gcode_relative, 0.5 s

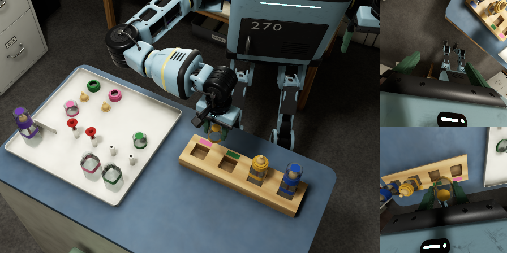R 443 -175 983, 1 0 -100, -38 -93 0, 43. L 273 207 1197, 0 0 -100, 0 -100 0, 110. Base. Camera 1186 -163 2019, -59 -7 -81, -12 99 0

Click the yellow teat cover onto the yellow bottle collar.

T1 G91 G1 X30.4 Y110.0 Z5.2 A-0.2 B0.2 C0.5 S38.4
